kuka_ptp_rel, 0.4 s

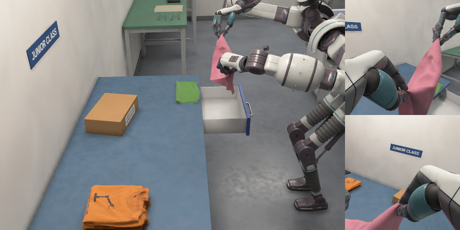R joints 127 21 -69 118 51 -84 91, 653 191 1265, 26 43 -86, 93 12 34, 0, tips 21 50 154, 25 65 155, 7 60 154. L joints 69 90 -29 108 138 -50 -13, 631 391 1156, 0 -64 -77, -87 38 -32, 0, tips 21 -51 151, 29 -68 154, 6 -65 152. Torso joints 397. Base. Camera 835 2038 1892, 4 -86 -51, -100 -2 -4

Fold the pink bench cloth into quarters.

R: PTP_REL {A1 7.36, A2 1.30, A3 -3.00, A4 0.26, A5 5.30, A6 -7.98, A7 0.64}
L: PTP_REL {A1 0.32, A2 -1.69, A3 0.03, A4 4.41, A5 -5.54, A6 5.07, A7 9.56}
SET_torso({t1 -2.4})
